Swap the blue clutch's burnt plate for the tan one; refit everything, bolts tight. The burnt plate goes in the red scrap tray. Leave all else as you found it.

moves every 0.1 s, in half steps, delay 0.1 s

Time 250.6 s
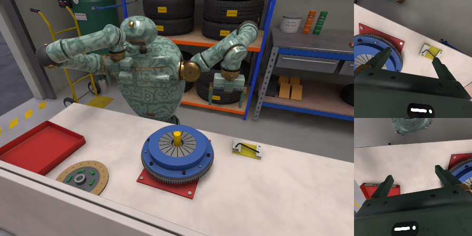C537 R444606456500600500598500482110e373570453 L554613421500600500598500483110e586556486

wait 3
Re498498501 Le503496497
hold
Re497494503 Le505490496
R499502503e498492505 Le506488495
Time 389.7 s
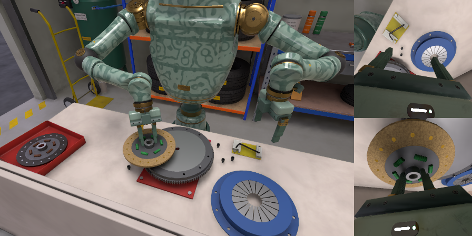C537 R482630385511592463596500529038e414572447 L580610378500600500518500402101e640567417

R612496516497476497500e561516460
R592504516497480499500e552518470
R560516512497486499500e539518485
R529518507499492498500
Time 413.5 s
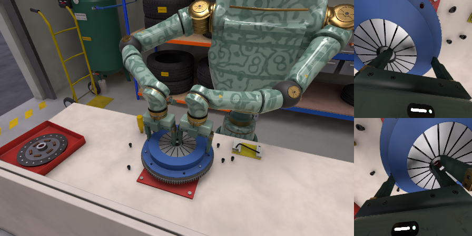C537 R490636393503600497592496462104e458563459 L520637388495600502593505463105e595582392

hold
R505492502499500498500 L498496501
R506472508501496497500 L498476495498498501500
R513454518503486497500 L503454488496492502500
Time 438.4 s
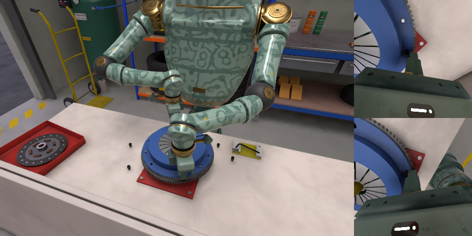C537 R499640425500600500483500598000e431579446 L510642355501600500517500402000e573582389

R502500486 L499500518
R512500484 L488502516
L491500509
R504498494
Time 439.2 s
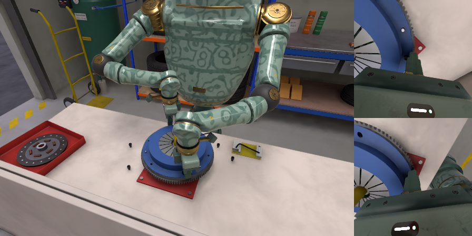C537 R498640424499600501483499598000e429578447 L512642356501600499518498402000e577584389

R509498509 L490500493
R463498510 L539498494e544504487
R470500500 L535498504e543508489
R505500487 L497498517
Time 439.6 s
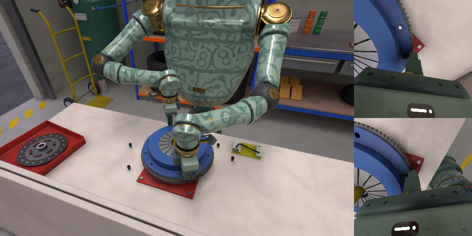C537 R496640426500600500483500599000e429578448 L513642355501600499517499402000e576583388

R536500488 L463500510
R547498501 L448500497
R537498514 L464498488
R507498525499502498526 L497498477502502504526
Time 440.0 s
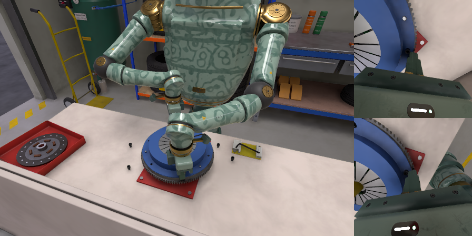C537 R503640425500600500483500599000e432579445 L506642356501600500517500401000e572582389

R463500534500510500500 L543498463501506502500
R430502534500518500500 L572500466500514500500
R410506518500524500500 L591504488500522500500
R403510498500528500500 L600506517500524500500
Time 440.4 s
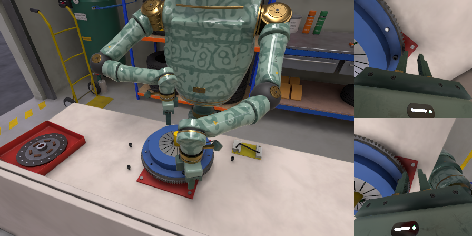C537 R493641431500600500492500600026e426578451 L517642349500600500510500401026e576581387

R402512476500528500500 L603508539500524500500
R403512460501528502500 L599510554502524499500
R405514450501528502500 L593514566502524499500
R408516447498528501500 L585516574502524499500
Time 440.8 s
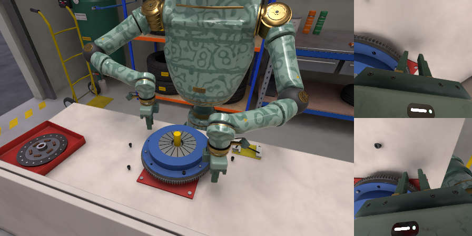C537 R472643424500600500513500599026e415571465 L537643358499600499492499400026e601587388

R417516441498526501500 L581516578502524499500
R427518439499522503500 L576516582503522497500
R446514447500516500500 L568518588503520497500
R461510462498512501500 L555518589502520499500
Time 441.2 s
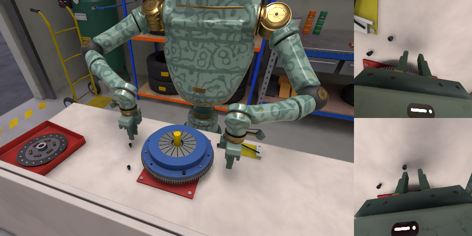C537 R456647412500600501530500595026e413569466 L554647375500600499476499403026e621589395

R481504482 L538514575502516499500
R496500495 L524510553502510499500
R500500500500500500500 L512506527
hold
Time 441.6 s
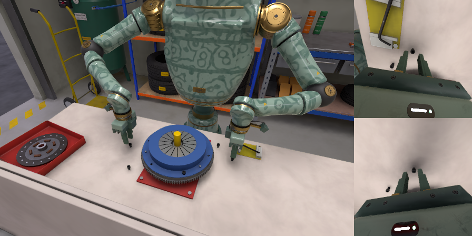C537 R452648408500600500534500594026e414569465 L561649389500600500466500406026e632589402

hold
hold
R505510502 L498512496
R505524502 L499524492
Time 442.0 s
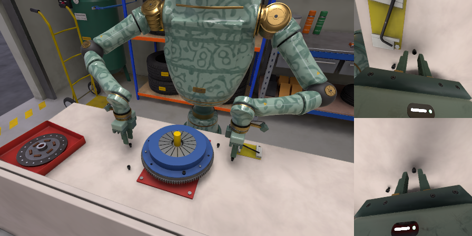C537 R452648408500600500534500594026e414569465 L561649389500600500466500406026e633589402

R503534503 L499534494
R501534502 L499534498
R501522502 L501522502
R501508502500500500474 L501506502498500501474
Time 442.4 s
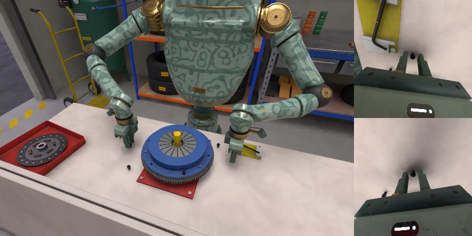C537 R453655408500600500534500594026e416572465 L561656388500600500466501406026e631591404

hold
R500498500
hold
R500494500 L500494500
R500476500 L500472500
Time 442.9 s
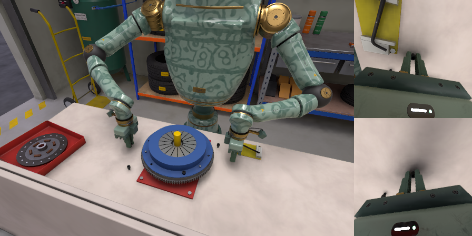C537 R453655408500600500534500594012e416573465 L561657388500600500466500406012e631591404

R505452498 L495446498
R526430490 L467426484
R551420482 L434420470
R573428472 L407430467
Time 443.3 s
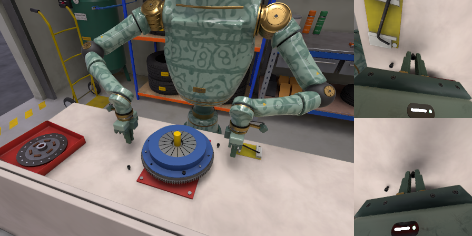C537 R456646408500600500534500594012e415569464 L558647387500600499466499406012e630588400

R584444467 L396448472e396496454
R575464471 L409466484e408498471
R555478480 L432480491
R531488491 L463490497
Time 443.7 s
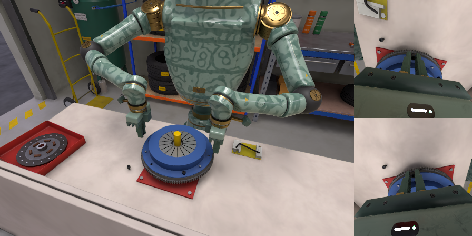C537 R471634402500600500534500594012e420566451 L539635380501600500466500406012e610587390

hold
hold
hold
hold
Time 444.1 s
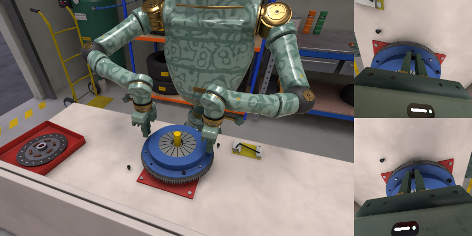C537 R475633401500600500534500594012e421566449 L534634380500600500466500406012e606586389

R504512500 L501512502
R508524499 L501524502
R506526499 L498526501
R503522501 L500520500
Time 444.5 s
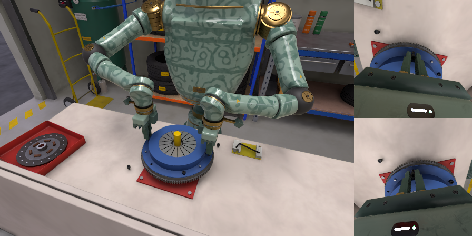C537 R476636400500600501534500594012e422568448 L534637380500600500466500406012e606588390

R499520503 L500518500
R499518503 L500518500
R500510500
R500502500500502500500 L501504502
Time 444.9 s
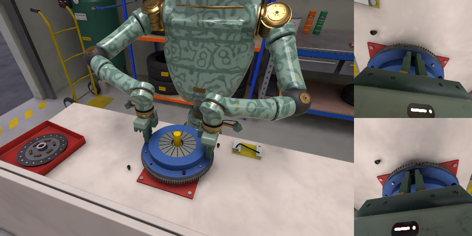C537 R476640400500600500534500594012e423570449 L534641380500600500466500406012e606590391

hold
hold
R500504500500500500512 L501502502500502500512
hold
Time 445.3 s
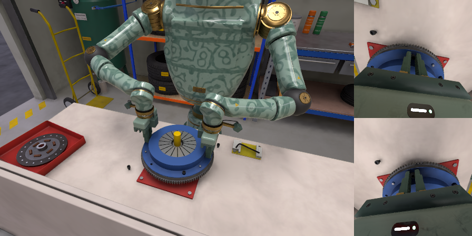C537 R476640400500600500535500594012e423570449 L534641380500600500466500406012e606590391

L501502502
hold
R499496503500502500500 L503498501500496500500
R487496506500516500500 L514498496500482500500
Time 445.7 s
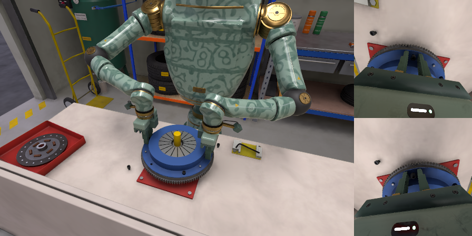C537 R476640400500600500535500594024e423571449 L534641380500600500466500406024e606590392

R474496511500538500500 L526496490500462500500
R471498513500572500500 L530496489500430500500e528498503
R472498510500600500476 L528498490500400500476e524500505
R477498503500612500500 L518500487498388501500e517498503
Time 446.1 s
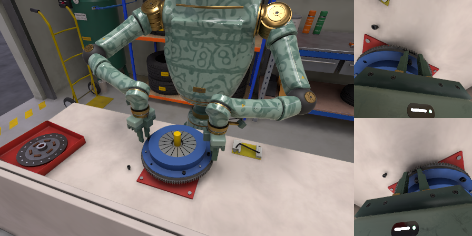C537 R471640402500600500568500574022e421569452 L539641378500600500504500400023e610589392

R482498495498614501500 L511500484498386501500e508496499
R489500490498612501500 L501500487500386500500e499498498
R497500488500606500500 L494498492500392500500e492500497
R505498491499584498500 L489498496498418501500
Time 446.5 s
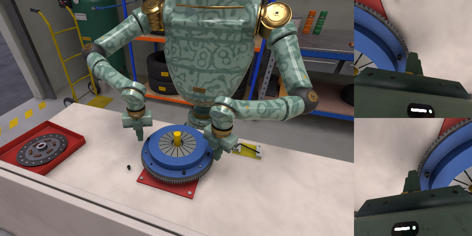C537 R468640401500600500600500500000e419568453 L541641375500600500577500436000e612589392

R511500495499556498500 L489500500498446501500
R508500499500528500500 L493498503500472500500
hold
R500498500
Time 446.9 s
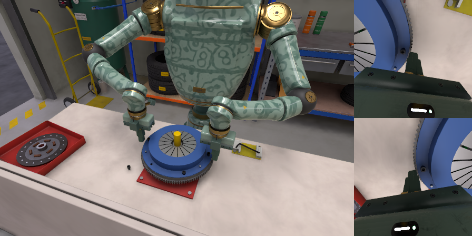C537 R469640400500600500594500465000e420568452 L539641375500600500594500466000e610589391

hold
hold
hold
R500500496 L509502525
R502502495 L512502543
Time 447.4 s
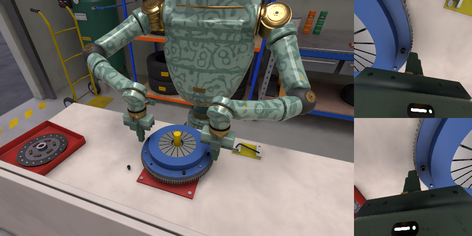C537 R469640400500600500594500465000e420568452 L539641376500600500594500466000e610589391

R517500499 L498502529
R530500508 L476500504500500500500
R530500528 L471500474
R520500539 L480498461
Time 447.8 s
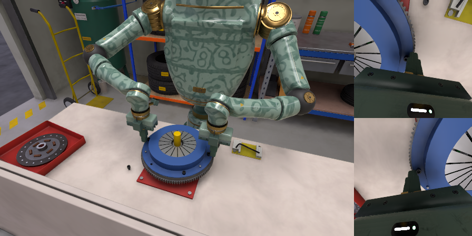C537 R472640400499600500594501465000e422569450 L538641380501600500594499466000e609590392

R498500510 L505498496
R473500468499498498500 L529498535
R486498469 L517500534e521510513
R516498497 L486500504
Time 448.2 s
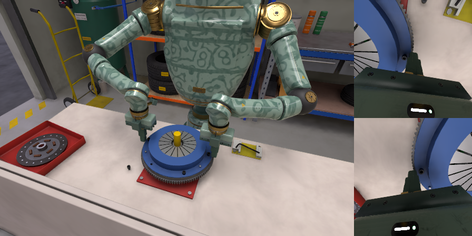C537 R470640400500600500594500466000e421569451 L540641380500600500594500466000e610589392

R527500527 L472500475
R521500541 L481498462
R498500510 L505498496
R473500468 L529498535
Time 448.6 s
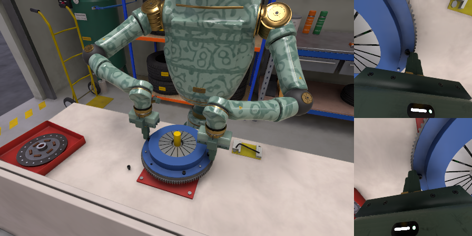C537 R474640404499600500594501466000e421569451 L536641376501600500594499466000e607590391

R485498467 L517500532
R516498497 L485500505
R527500527 L471498474
R521500541 L481498462
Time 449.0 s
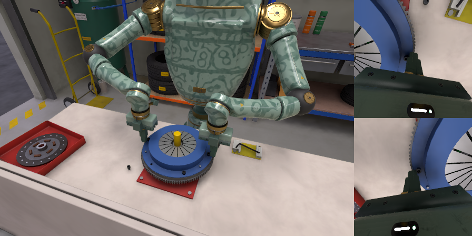C537 R472640400499600500594501466000e422569450 L538641380501600500594499466000e609590392

R498500510 L505498496
R473500468 L529498535
R487498471 L517500534
R519498498 L486498504
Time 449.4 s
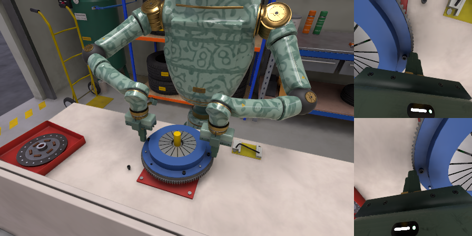C537 R470640399500600500594500466000e421569451 L540641381500600500594500466000e610589392

R527500527 L473498473e468504497
R520500539 L480498461
R498500510 L505498496
R474500470 L529498535
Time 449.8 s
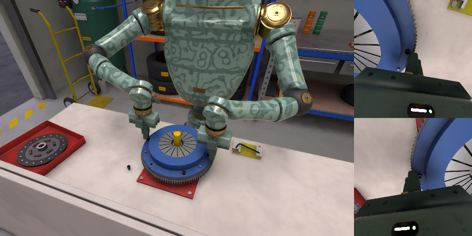C537 R474640404499600500594501466000e421569451 L536641376501600500594499466000e607590391

R487500471 L517500534
R516498497 L485500505
R527500527 L471500474
R521500541 L480500461
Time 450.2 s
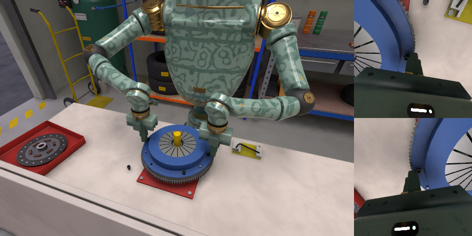C537 R472640400499600500594501466000e422569450 L538641379501600500594499466000e609590392

R498500510 L505498496
R473498468 L530498537
R486498469 L517500534
R519498498 L486500504
